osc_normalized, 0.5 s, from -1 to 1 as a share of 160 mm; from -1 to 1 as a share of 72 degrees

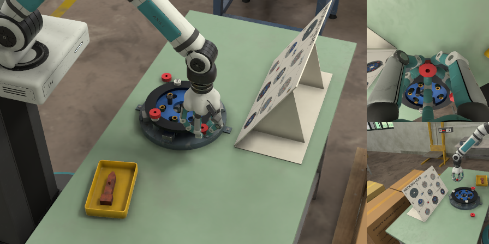R 598 3 918, 1 0 -100, -97 25 -1, 28, tips 0 -23 146, 22 -7 146, 13 18 146, -13 18 146, -21 -7 146. Base. Camera 963 -1196 2108, -24 69 -68, 95 31 -2

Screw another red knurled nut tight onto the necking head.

[-0.016, 0.665, 0.035, 0.003, 0.004, 0.156, 0.82, 0.000, 0.000, 0.000, 0.000, 0.000, 0.000, 0.000, 0.000, 0.000, 0.000, 0.000, 0.000, -0.006, 0.000, 0.001, 0.000, 0.000, 0.000]
